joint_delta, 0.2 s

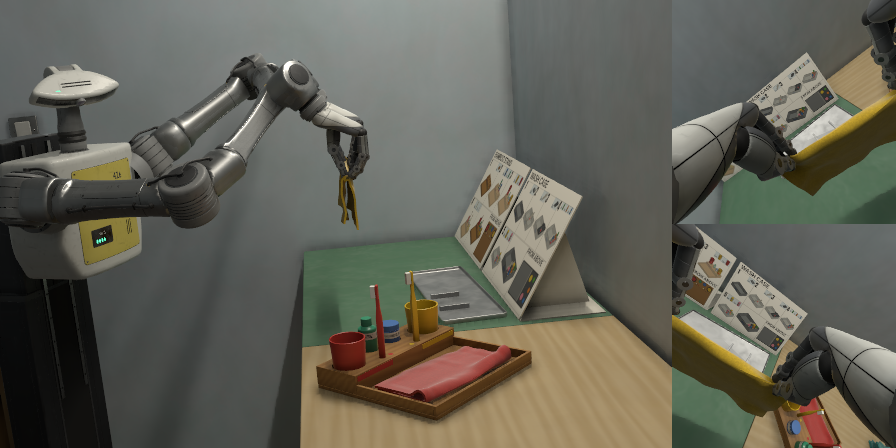R joints 87 16 -43 85 51 -97 50, 697 113 1137, 1 0 -100, 93 37 1, 0, tips 16 38 135, 25 52 135, 10 56 137, -11 51 131. L joints 117 80 -100 124 78 -77 90, 623 293 1137, 1 0 -100, -93 -37 -1, 0, tips 17 -39 135, 26 -53 135, 7 -54 136, -11 -51 132. Torso joints 649. Base. Camera 1405 -1666 1416, -38 90 -20, 92 37 -10

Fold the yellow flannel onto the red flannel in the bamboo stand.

R500500500499500501499500t504534485i495484492m496486493 L500499500499500500500500t504465485i493518491m499511495r500500500 B501500499
